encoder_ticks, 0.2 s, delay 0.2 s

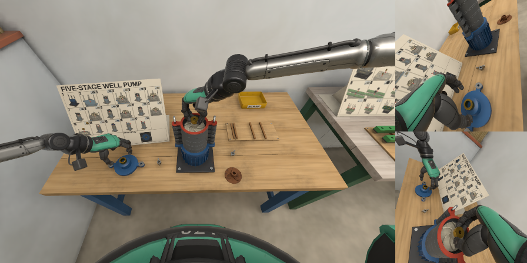R joints 110 35 -117 111 80 -35 29, 448 11 253, 0 0 -100, 59 81 0, 19, tips 15 29 124, 24 63 125, 6 62 125, -10 43 56, -22 42 51. L joints 70 83 -103 106 101 -24 -36, 397 318 83, -1 -1 -100, -71 70 0, 61, tips 15 -9 124, 24 -85 125, 6 -85 125, -10 -40 66, -21 -39 60. Torso joints 332. Base. Head 0 49. Camera 98 1 622, 62 0 -78, 0 -100 0
3299,2444,720,3310,2953,1645,2382,19,15,29,124,24,63,125,6,62,125,-10,43,56,-22,42,51,2843,2988,879,3259,3198,1776,1634,61,15,-9,124,24,-85,125,6,-85,125,-10,-40,66,-21,-39,60,332,0,0,2048,2049,2602

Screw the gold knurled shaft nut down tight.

3260,2362,782,3362,2682,1305,3046,4,17,47,118,22,53,122,6,51,120,-10,44,55,-21,41,52,2844,2988,879,3259,3199,1776,1633,61,15,-9,125,24,-85,125,6,-85,126,-10,-40,66,-21,-39,60,331,0,0,2048,2048,2602
